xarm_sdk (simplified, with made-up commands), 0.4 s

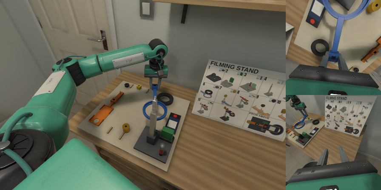R 441 -290 274, 55 56 -62, 71 -71 0, 36. L 627 315 140, 0 0 -100, -51 86 0, 29. Base. Head 34 42. Camera 123 47 599, 61 42 -68, 56 -83 0
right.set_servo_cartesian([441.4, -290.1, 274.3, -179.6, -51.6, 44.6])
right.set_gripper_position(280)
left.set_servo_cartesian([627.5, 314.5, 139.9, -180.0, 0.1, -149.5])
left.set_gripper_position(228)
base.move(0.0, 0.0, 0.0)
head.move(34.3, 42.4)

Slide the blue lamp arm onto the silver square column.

right.set_servo_cartesian([441.4, -290.2, 274.3, -179.7, -51.6, 44.6])
left.set_servo_cartesian([607.0, 242.4, 206.1, -180.1, -0.2, -132.4])
left.set_gripper_position(3)
base.move(0.1, 0.0, 0.0)
